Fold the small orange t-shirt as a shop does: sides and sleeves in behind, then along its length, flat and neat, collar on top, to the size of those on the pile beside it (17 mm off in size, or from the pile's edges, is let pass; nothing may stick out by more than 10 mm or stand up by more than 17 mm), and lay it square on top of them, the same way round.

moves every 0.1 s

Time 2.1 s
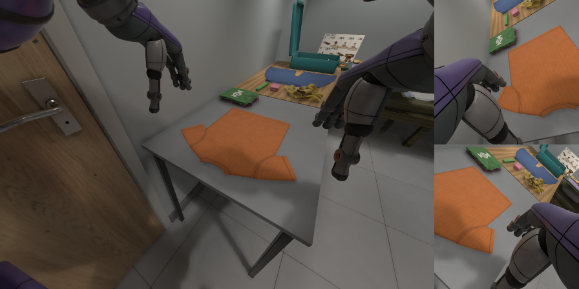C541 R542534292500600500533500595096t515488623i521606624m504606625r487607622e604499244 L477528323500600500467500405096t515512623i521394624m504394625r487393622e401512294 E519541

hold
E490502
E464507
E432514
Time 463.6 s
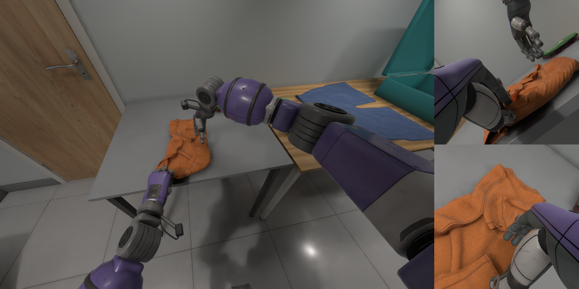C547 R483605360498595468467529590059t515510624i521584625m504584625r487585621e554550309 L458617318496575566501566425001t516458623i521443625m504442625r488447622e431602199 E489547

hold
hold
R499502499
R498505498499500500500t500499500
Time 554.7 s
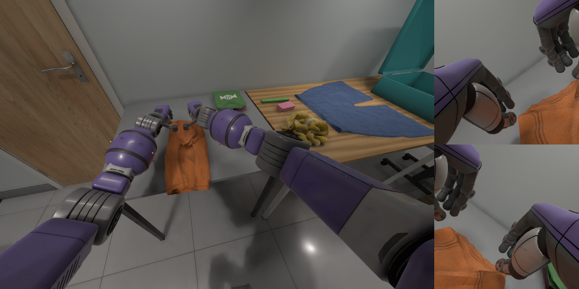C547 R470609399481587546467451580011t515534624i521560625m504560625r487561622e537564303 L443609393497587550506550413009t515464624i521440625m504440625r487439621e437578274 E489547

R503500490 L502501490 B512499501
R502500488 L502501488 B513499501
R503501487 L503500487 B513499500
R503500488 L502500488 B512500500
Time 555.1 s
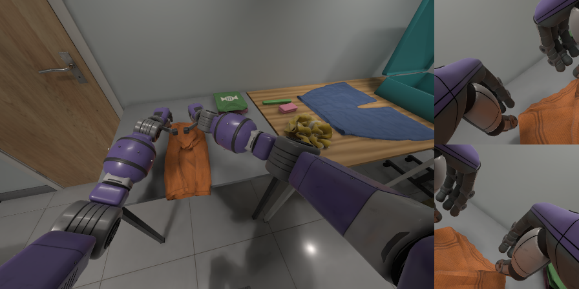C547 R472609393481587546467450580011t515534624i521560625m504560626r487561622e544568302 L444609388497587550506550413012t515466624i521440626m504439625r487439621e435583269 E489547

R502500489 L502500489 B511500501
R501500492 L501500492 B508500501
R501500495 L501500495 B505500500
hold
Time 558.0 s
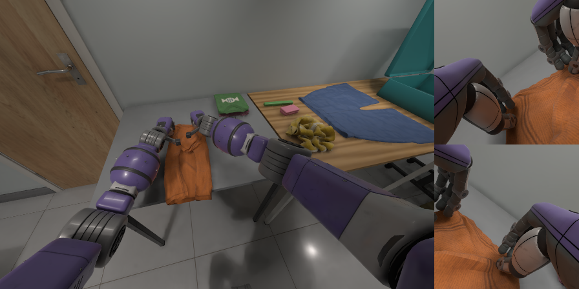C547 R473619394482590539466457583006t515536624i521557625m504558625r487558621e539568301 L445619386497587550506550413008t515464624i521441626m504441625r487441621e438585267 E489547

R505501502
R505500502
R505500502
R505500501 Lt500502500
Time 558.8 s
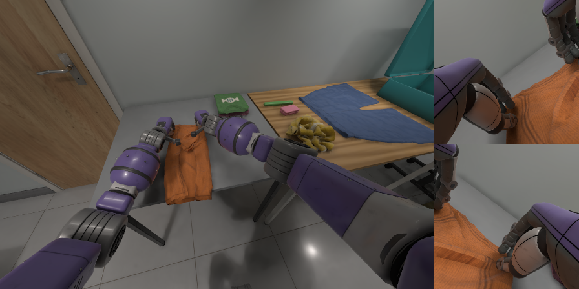C547 R478619395482590539466457584006t515536624i521557625m504558625r487558621e543568301 L445619386497587550506550413008t515465624i521441626m504441625r487441621e438585267 E489547

R507501502
R505500502
R505500501
R504500501
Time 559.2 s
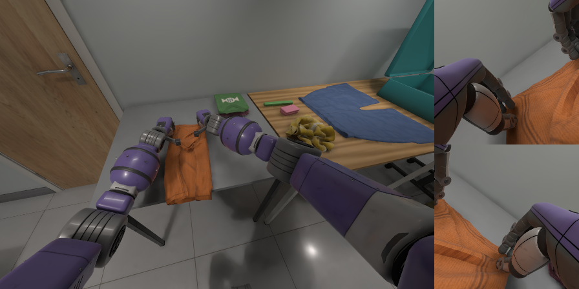C547 R480619396482590539466457583006t516536624i521557625m504558625r487558621e545568302 L445619386497587550506550413009t515465624i521441626m504441625r487441621e438585267 E489547

R503501501
R501500501
Rt499499500
hold
Lt499502501
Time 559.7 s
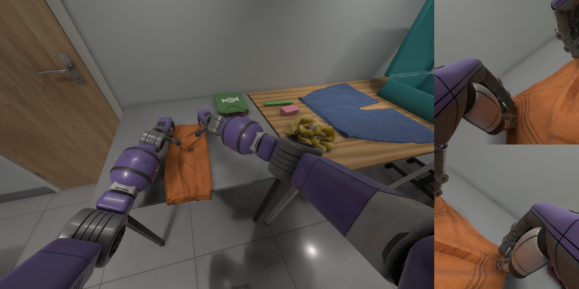C547 R481619396482590539466457584006t515536624i521557625m504558625r487558621e545568302 L445619386497587550506550413009t515465624i521441626m504441625r487441621e438585267 E489547

L500500500
R500497500 L500497500
R500493499t499499500i500501500m500501500 L500494499
R500488499t500499500 L500489498
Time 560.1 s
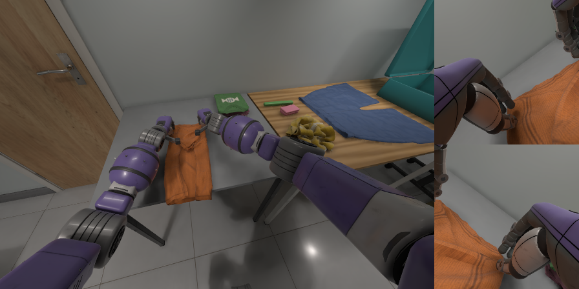C547 R481617396482590539466457584007t515535624i521558625m504558625r487558621e546568302 L445617385497587549506550413010t515466625i521441626m504441625r487441621e437585266 E489547

R500486498t500499500i500502500m500502500r500501500 L500485498r500499500
R500486498e509494503 L501484498t500499500m500499500
R500487497t500498500i500502500m500502500r500503500e509494503 L501486497t500500499i500498500m500498500r500498500
R500489493e511498501 L501489493499500500500
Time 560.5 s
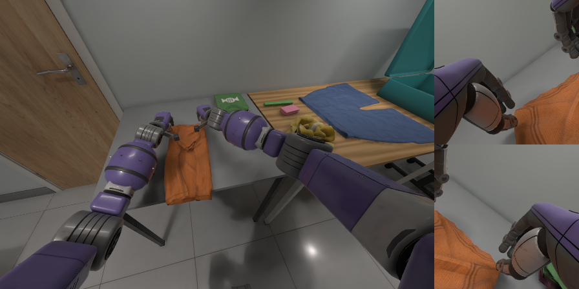C547 R481611395482590539466457584011t514534624i521560625m504560625r487560621e550566303 L445611384497587549506549413011t515466625i521440626m504440625r487439621e436586265 E489547

R501491487t500497500i500503500m500503500r500503500e514501500 L501491488
R501492479499501500500t501497500r500503500 L503492482498501499500t500503500i500498500m500498500r500498500e488506488
R502492472498501500500t501497500i500503500m500503500 L505492476497501499500i500498500m500498500r500498500e484507485
R503493466497501500500t500496500i500504500m500504500r500504500 L506493470496501499500t500505500i500496500m500496500r500496500
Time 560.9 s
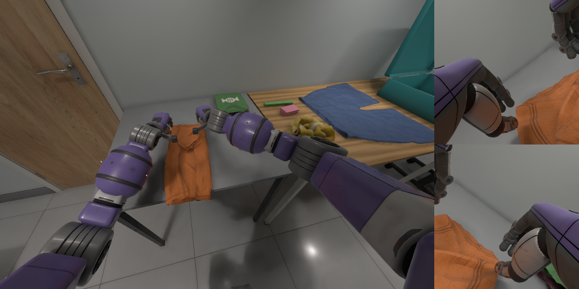C547 R481608387483591539467458584017t515531624i521563625m504563625r487563621e558567302 L446608377498588547505547412015t515468624i521438626m504438625r487438621e431588260 E489547

R503493460497501499500t500497500m500503500 L507493464495501499500t500502500i500498500m500498500r500498500
R503494457497501499500t500495500i500505500m500505500r500505500 L507493462495501499500t500506500i500494500m500494500r500494500
R504494455497501499500t500497500i500503500m500503500r500503500e521505491 L507494460495501499500t501502500i500498500m500498500r500498500
R504495454497500499500t500494500i500505500m500505500r500505500e520504491 L507495459494501499500t501507500i500493500m500493500r500493500
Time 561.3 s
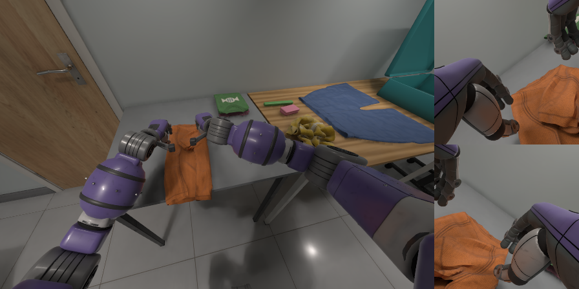C547 R483605366484592535468462587027t515526624i521568625m504568625r487569622e567570298 L450605358500592540505540408025t515473624i521433626m504433625r487433621e427593250 E489547

R504497455496500499500t500497500i500502500m500502500r500502500e516505491 L507496460495501499500t500502500i500499500m500499500r500499500
R504499458496501499500t500494500i500505500m500506500r500505500e513506491 L507498462495501499500t500506500i500494500m500494500r500494500
R504499460497501499500t500497500i500503500m500503500r500502500e510506492 L507499464496501499500t500502500i500498500m500498500r500498500
R504501463497501500500t500494500i500506500m500506500r500506500e509506492 L507501466496501499500t500507500i500493500m500493500r500493500
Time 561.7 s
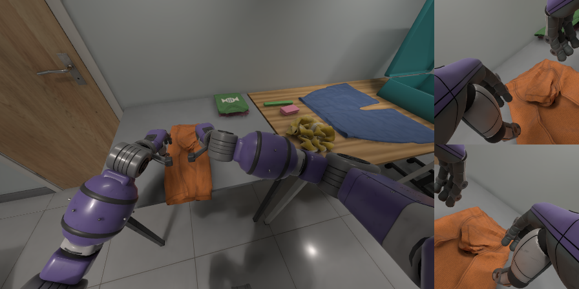C547 R485604348485594531469466589038t515521624i521573625m504573625r487573622e573573294 L453604341502594534504534406035t515478624i521428626m504428625r487427621e423596240 E489547

R504503462497501500500t500498500i500502500m500502500r500503500e508507491 L507503465496501499500t500502500i500499500m500499500r500499500
R505505462497501499500t500494500i500506500m500506500r500507500 L507505464497501499500t500506500i500494500m500494500r500494500
R505507461497500499500t500498500i500502500m500502500r500502500 L507507462497501500500t500502500i500499500m500499500r500499500
R505510460497500499500t500493500i500507500m500507500r500506500 L507508462497501500500t500507500i500493500m500493500r500493500
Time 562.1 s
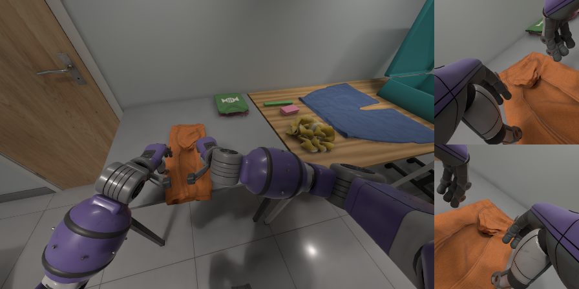C547 R487606333486595528469469590047t515516624i521578625m504578625r487579622e577577289 L456606327503595531503531405045t515483624i521423626m504423626r487423621e422599229 E489547

R506511460497501499500t500498500i500502500m500502500r500502500e505511488 L507510461497501499500t500501500i500499500m500499500r500499500
R506511461497501499500t500493500i500507500m500506500r500507500e504510489 L507511462497501499500t500506500i500494500m500494500r500494500
R505511462497501499500t500498500i500502500m500501500r500502500e503511487 L507512463497501500500t500502500i500499500m500499500r500499500
R505512464t501493500i500506500m500506500r500506500e502511486 L507511466t500507500i500493500m500493500r500493500
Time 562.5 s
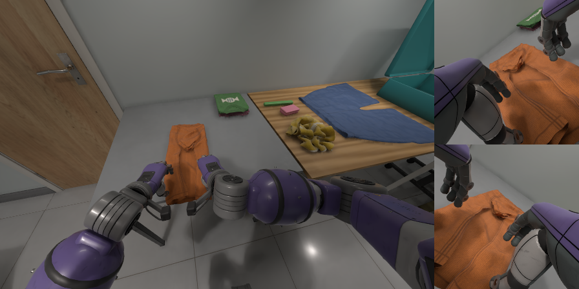C547 R490611314487596524471473592058t514510624i521584625m504583625r487584622e579582283 L459611309504596527502527404055t515488624i521419626m504418626r487418622e420600215 E489547

R505511468498501500500t501498500i500501500m500502500r500501500e502510487 L507511469498500500500t500502500i500498500m500498500r500498500
R504510473498501500500t500494500i500505500m500506500r500505500e501509489 L506510473498501500500t500506500i500493500m500493500r500493500
R503508478498500499500t500498500i500502500m500502500r500502500 L504508478498501500500t500502500i500498500m500498500r500498500
R502506484t500496500i500504500m500504500r500504500 L503506485t500505500i500495500m500495500r500495500
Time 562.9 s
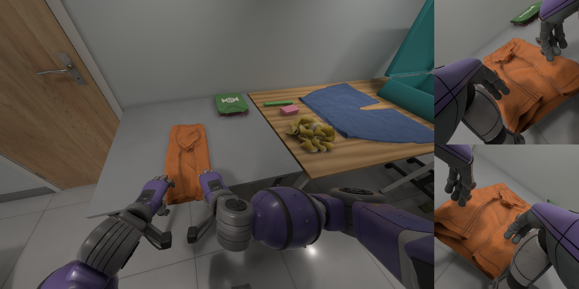C547 R491615304488597522471475592067t515506624i521588625m504588625r487588622e579585279 L461615299505597525501525403065t515493624i521413626m504413626r487412622e420598203 E489547

R501504490 L502504490
R501502496
hold
hold
hold
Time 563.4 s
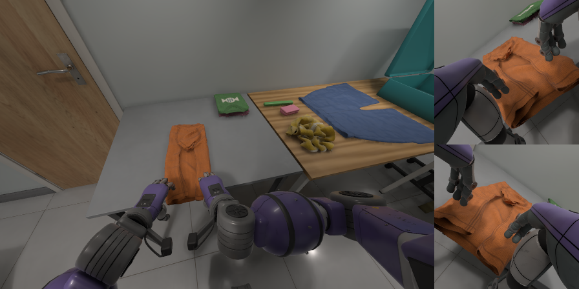C547 R492616301488597522471476593071t515504624i521590625m504590625r487591622e580586277 L462615296505597524501524403071t515496624i521410626m504410626r487410622e420598200 E489547

R500503500 L500503500t500501500
R500505500501500500500t500499500i500501500m500501500r500501500 L500506500501500500500i500499500m500499500r500499500
R500509499503500501500 L500509499503500500500
R500510499504500501500 L500510499504500500500e496496491
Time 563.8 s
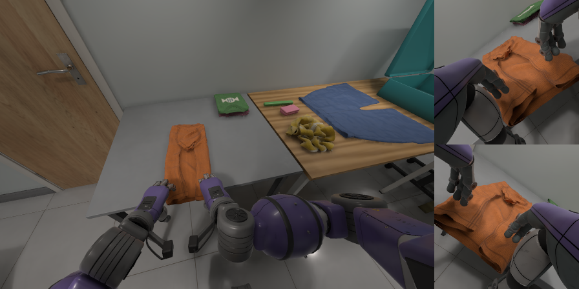C547 R492618301487596524471473592073t515503624i521591625m504591625r487591622e580587276 L462618296505596527501527404072t514497624i521409626m504409626r487409622e420598198 E489547

R500507500 L500507499e486493500
Le478490510
Le475488515
R500501500t500499500i500501500 L500501501t501501500m500499500r500499500e476488516
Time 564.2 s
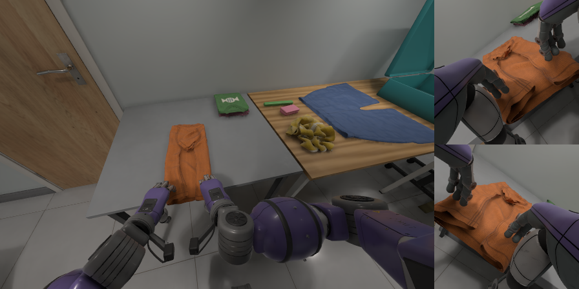C547 R492620301487596526471472591073t515503624i521591625m504591625r487591622e581587275 L462619296504596528501528404073t515497624i521409626m504409626r487409622e413594201 E489547

R500506499502500500500 L499505500502500500500e486492506
R500511499505500501500 L499510499504500501500e497497493
R500512499506500501500 L501513499506500501500e504500487
R501510499506500501500 L501511499507500501500
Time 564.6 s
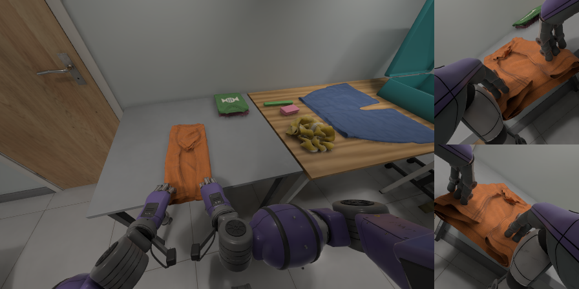C547 R492623301486594531471466590074t515502624i521592625m504591625r487591622e581589273 L462623296504594534501534406074t515498624i521409626m504408626r487408622e410592200 E489547

R500509499508500501500 L500509499508500501500
R500508499509500502500 L500507499509500501500
R500507499510500502500 L500507499510500502500
R500507500511500502500e499503494 L500507500511500502500i500499500
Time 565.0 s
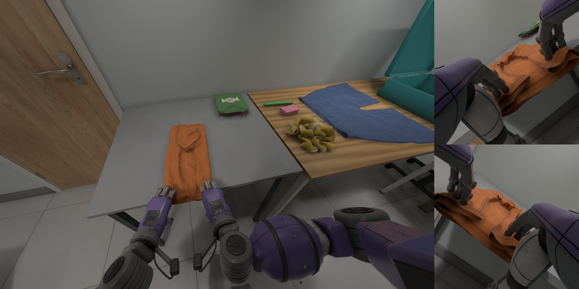C547 R492626301484588545472452583075t515502624i521592625m504592625r487591622e582591269 L462626296501588548500548412074t515498624i521409626m504408626r487408622e414592193 E489547

R500507501512500502500e498504495 L500507501513500502500i499499499
R500507502513500502500e498505494 L499507502514500502500
R500507502514500502500e496505493 L499506502514499502500m500501499
R500507502515501502500i499499501e495505494 L499505502515499502500e531505482
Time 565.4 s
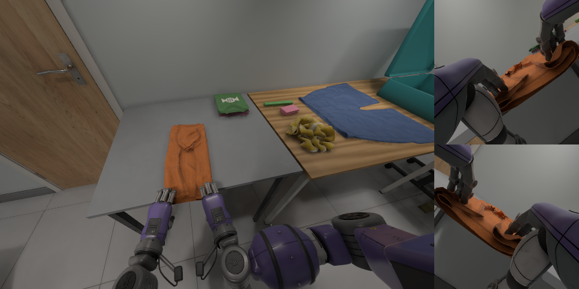C547 R492628302482578560474438574075t515502624i521592625m504592625r487591622e581592267 L461628297499578563499563422075t515498624i521408625m504408625r487408622e424594184 E489547

R500506502515500502500 L500505502514500503500i500501500e525504489
R500505502514500502500 L500506502514500503500m500501500e511504498
R500504503513500503500i500498500m501499500 L500505502514500502500e494503509
R499503503513500503500t500502500i500500499m500498500r500499500 L500503503514500502500t500499500i501502501m500502501r500502500
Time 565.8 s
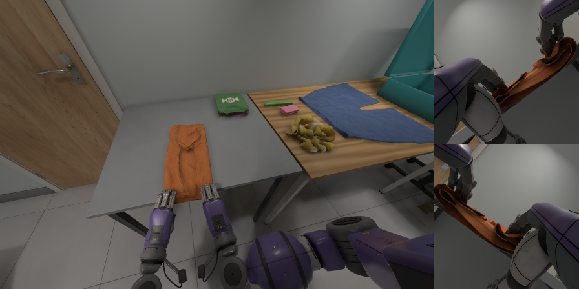C547 R491630304479561577477421556074t515502624i521591626m504591625r487591622e578594265 L461630299496561579496579439074t515498624i521408625m504409625r487408622e429596183 E489547

R499503504514500502500i500501500m500499500r500496500 L499502504515500502500t500496500i500504500r500507500
R499504505515500502500t500508500i500499500m500498500r500495500 L499502505515500502500t500499500i500503500r500502500
R499504505515500502500t500501500i501500500m500499500r500498500 L499503505515500502500t500498500i500501500m500501500r500504500
R499503505515500502500t500504500i500497500m500498500r500497500 L500503505515500503500t500493500i500503500m500503499r500504500
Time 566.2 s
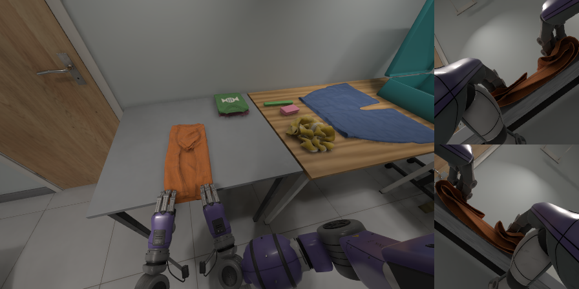C547 R491630306477544587479411540069t515507624i521591626m504590625r487587622e573597264 L461630301494544590493589456070t515496624i521411625m504410626r487412622e424597192 E489547

R499502504513500502500t500501500i500499500r500499500 L500502505513500503500t500497500m500503500r500501500
R499502504512500502500t500503500i500496500m500495500r500498500 L500502505512500502500t500496500i500504500m500501500r500504500
R499503503510500502500i500496500 L500503504511500501500t499499500m500501500r501500500
R499502502509500502500t500504500i500496500m500495500r500497500 L500502503509500501500t500498500r500504500
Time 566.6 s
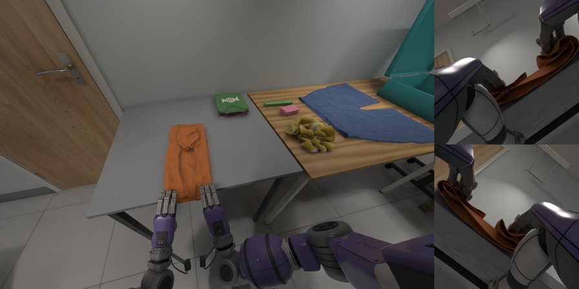C547 R490631308476526593482404522063t515508624i521587626m504586625r487586622e568599263 L461631303493526596490596474062t515491624i521415625m504413625r487416622e426600199 E489547

R500501501507501501500i500496500m500496500 L500501501506500501500t500494500i500504500m500503500r500503500
R500500501505500501500t500504500i500496500m500495500r500495500 L500500500505500501500t500497500i500505500m500504500
R500499501504500501500t500504500i500495500m500496500 L501499500505500501500t500497500i500505500m500505500r500502500
R499498500505500501500t500504500i500495500m500495500r500495500 L501498501504500501500t500496500i500505500m500505500r500504500
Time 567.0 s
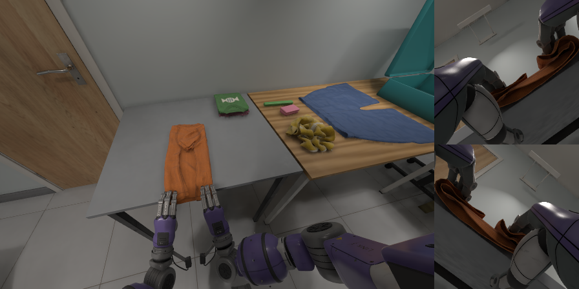C547 R490630308476516596484402513053t515513624i521582626m504580625r487580622e565600263 L461630303493516598489598483053t515487625i521420625m504418625r487419622e428602203 E489547

R499498500504500500500t500504500i500495500 L501498501503500501500i500504500m500505500
R500498500503500500500t500501500i500499500m500499500r500495500 L500498500503500501500t500496500i500504500m500505500r500504500
R500498500502500500500t500505500i500497500m500498500r500495500 L500498500503500500500t499500500i500501500m500501500r500504500
Rt500499500i500499500m500499500r500499500 Lt500495500i500504500m500501500r500504500
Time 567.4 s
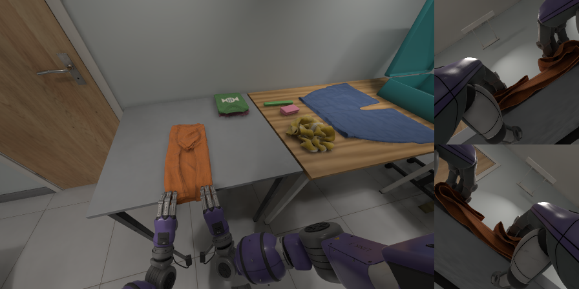C547 R490629308476512596484402509047t515516624i521579626m504578625r487575622e563600263 L461629303493512599488598487045t515483625i521423625m504422625r487424622e428602204 E489547

R500499500501500500500t500504500i500497500m500498500r500497500 Lt499500500i500501500r500501500
Rt500501500r500502500 Lt500495499i500503500m500502500r500503500
Rt500503500i500498500r500497500 Lt500501500i501500500m500502500r500498500
Rt500499500r500502500
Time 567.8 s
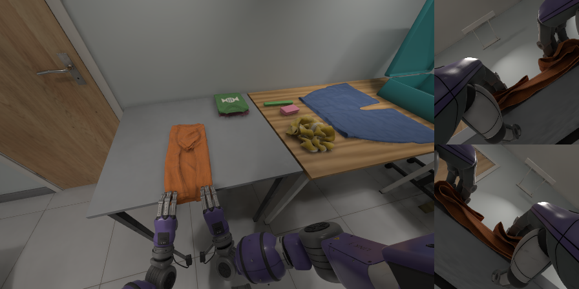C547 R490629308476512596484402508042t515519624i521577626m504576625r487574622e563600263 L461629304493512599488599487041t515480624i521424625m504424625r487426622e428602205 E489547

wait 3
Li499500500
hold
hold
L500500499
